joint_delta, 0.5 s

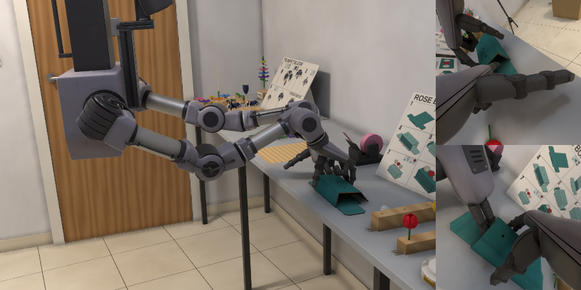R joints 52 -16 63 -11 -83 -8, 701 -117 837, -6 -10 -99, 96 26 -8, 96, tips 15 -13 123, 26 106 124, 5 106 125, -11 40 67, -27 37 60. L joints 67 -17 33 15 -84 -65, 689 31 801, 6 19 -98, -20 96 17, 96, tips 111 -8 76, 31 -146 93, 5 -161 92, -11 -38 59, -27 -36 54. Torso joints 291. Base. Camera 321 -1599 1419, 2 96 -28, 100 -4 -6

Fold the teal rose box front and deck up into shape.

R496499500504488493492t500500500i498486503m500500500r501500501l500500500 L502493494478497516500t500500500i499505507m500507509r500500500l500500500 B500500500
